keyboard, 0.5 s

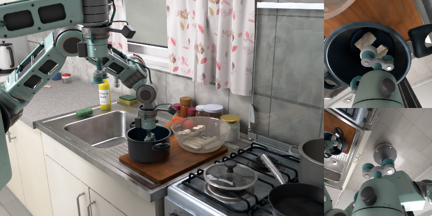R -162 220 880, 0 100 0, -7 0 -100, 40. L -60 533 1179, 0 100 -1, -27 -1 -96, 0. Camera 603, -1 32 95, 100 3 0

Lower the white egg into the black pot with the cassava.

L> f4
